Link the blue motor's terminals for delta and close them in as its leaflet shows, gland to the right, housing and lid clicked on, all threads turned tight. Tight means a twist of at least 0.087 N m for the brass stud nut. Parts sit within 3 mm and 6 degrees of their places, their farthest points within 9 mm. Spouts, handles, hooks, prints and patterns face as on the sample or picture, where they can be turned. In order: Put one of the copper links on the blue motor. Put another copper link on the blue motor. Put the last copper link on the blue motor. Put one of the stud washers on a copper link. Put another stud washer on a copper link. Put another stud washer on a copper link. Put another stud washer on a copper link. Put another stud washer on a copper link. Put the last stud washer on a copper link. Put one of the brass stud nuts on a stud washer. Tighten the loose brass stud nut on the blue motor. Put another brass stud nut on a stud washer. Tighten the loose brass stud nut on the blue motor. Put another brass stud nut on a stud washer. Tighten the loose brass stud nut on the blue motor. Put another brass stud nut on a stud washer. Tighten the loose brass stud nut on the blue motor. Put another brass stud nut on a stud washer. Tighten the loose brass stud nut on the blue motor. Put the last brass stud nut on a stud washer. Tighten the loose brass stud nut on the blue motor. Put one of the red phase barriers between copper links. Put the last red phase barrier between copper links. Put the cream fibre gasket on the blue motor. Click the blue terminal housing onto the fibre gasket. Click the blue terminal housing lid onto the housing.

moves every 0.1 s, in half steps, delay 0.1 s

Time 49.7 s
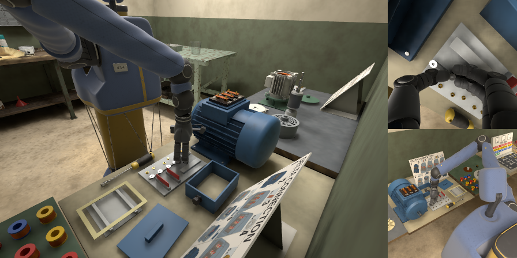C530 R493623405500600500489500401005t500484659i515509659m485515660e411477365

R500482502
R500466504
R502452504
R504434504
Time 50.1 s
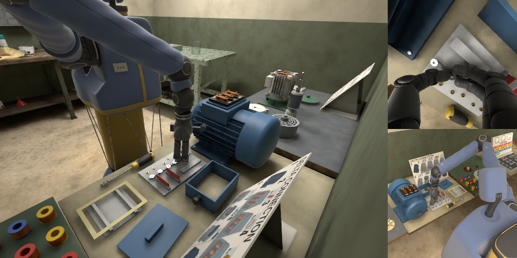C530 R493618405500600500489500401005t500484659i515509659m485515661e409474366

R508420506
R514408512e486446526
R522396516500498502500e491438534
R528394520e497442536
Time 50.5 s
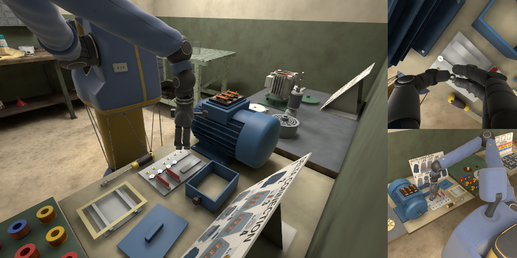C530 R495603406501600500489500401005t500484659i515509659m485515661e406465369

R536394523e503448536
R544400527e513452540
R550406531m500495498
R559412537
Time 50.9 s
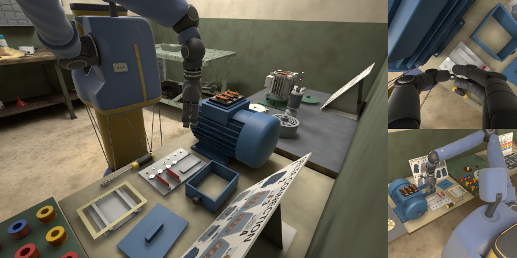C530 R502581411500600500490500400005t500485659i515509659m485515661e406453378

R565416541
R571424545
R575432549
R579442551
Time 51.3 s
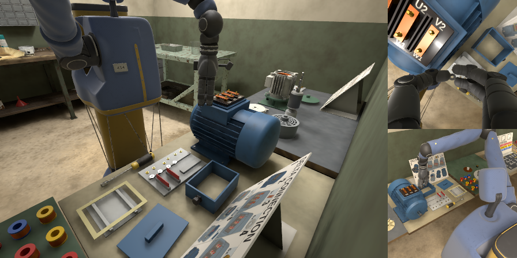C530 R518562420500600500490500400005t500484659i515509659m485515661e417443392

R583450553500498498500e565482563
R589462555
R589474557
R581494553
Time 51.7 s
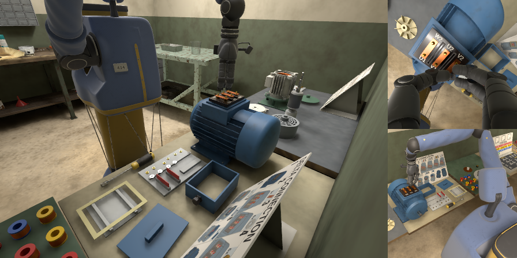C530 R536552431500600500491500400005t500484659i515509659m485515661e433441406

R567510543
R544524529
R524532518
R510528508
